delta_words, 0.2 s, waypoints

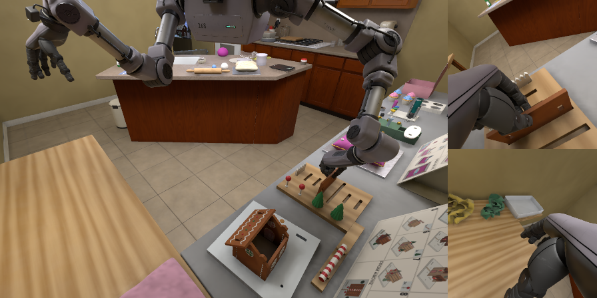R -492 172 620, -2 100 -9, -96 0 26, 96, tips 15 -12 123, 26 105 124, 5 106 125, -16 106 122, -40 102 103. L 403 543 608, 8 99 7, 66 0 -75, 4, tips 15 -37 125, 21 -56 126, 5 -56 126, -11 -40 66, -27 -38 59. Base. Camera 630, -1 57 82, 100 1 0

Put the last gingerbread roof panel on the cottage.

L up 4 close 4t502486495i500506497m500505497r500500499l500500499 B500500500
